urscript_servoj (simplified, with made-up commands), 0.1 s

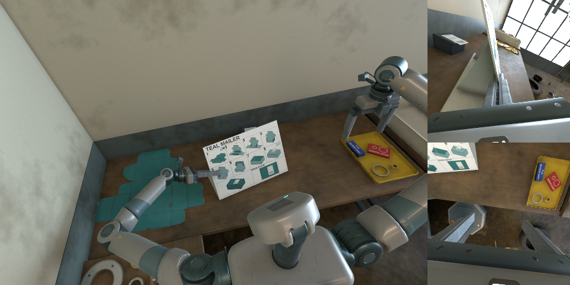R joints 159 64 -121 102 -56 115 -142, 418 -456 422, 0 0 -100, 0 -100 0, 128. L joints 63 55 -72 101 143 -44 -44, 598 110 134, 5 -96 -27, -85 -19 50, 3. Torso joints 598. Base. Camera -151 153 1101, 71 -5 -71, -17 -98 -11
right: servoj([2.7669, 1.1256, -2.1194, 1.7835, -0.9804, 2.0134, -2.4870])
right: rq_move(0)
left: servoj([1.1072, 0.9561, -1.2564, 1.7685, 2.5003, -0.7736, -0.7702])
left: rq_move(249)
set_torso([0.598])
set_base([0.000, 0.000, 0.0000])

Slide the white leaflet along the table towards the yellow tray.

right: servoj([2.7666, 1.1249, -2.1194, 1.7813, -0.9806, 2.0140, -2.4886])
left: servoj([1.1386, 0.9283, -1.2954, 1.7666, 2.4999, -0.7411, -0.7597])
left: rq_move(248)
set_base([0.000, 0.000, 0.0001])
